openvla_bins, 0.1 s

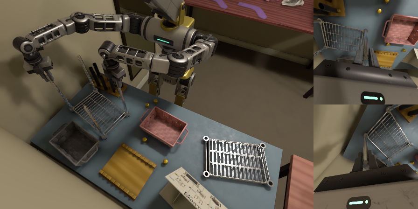R -570 -137 925, 2 57 82, 95 -26 16, 16. L -198 -106 894, 2 57 82, 77 52 -38, 16. Base. Camera 986, -2 -57 -82

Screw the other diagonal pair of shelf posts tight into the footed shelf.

128 128 128 128 135 138 28 128 128 128 128 135 138 28 128 128 128
